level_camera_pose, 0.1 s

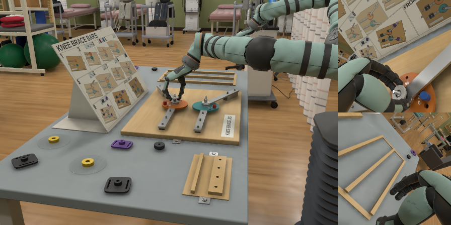R 332 312 1537, 0 100 0, -98 0 22, 42, tips 13 12 105, 18 67 105, 3 67 105. L 15 376 1089, 0 100 0, 95 0 30, 22, tips 12 -21 104, 20 -55 105, 5 -56 105. Base. Camera 432, 0 37 93, 100 1 0
R583578634500600500402500522042t500500500i500500500m500500500 L504594522500600500595500530022t500500500i500500500m500500500 B500500500

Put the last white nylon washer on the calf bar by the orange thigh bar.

Ri500499500 L504596523500600500595500530006t500493498i499503499m500504499
